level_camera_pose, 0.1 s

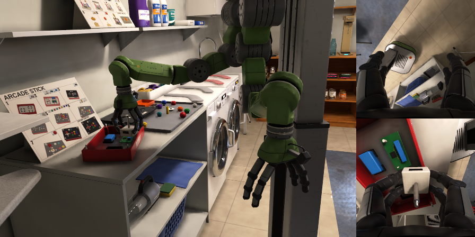R -222 389 1158, 2 100 1, 93 -2 -38, 51, tips 18 -32 146, 18 34 146, -18 34 146, -18 -32 146. L 226 401 654, 0 100 0, -93 0 -36, 126, tips 18 74 147, 18 -74 147, -18 -74 147, -18 74 147. Base. Camera 477, -1 29 96, 100 5 0
R445597539502600501593498462051t500500500i500500500m500500500r500500500 L557600414500600500407500464126t500500500i500500500m500500500r500500500 B500500500

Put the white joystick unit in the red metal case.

R434599531501600500599499487035t500513497i500481496m500482496r500519495 L557600413
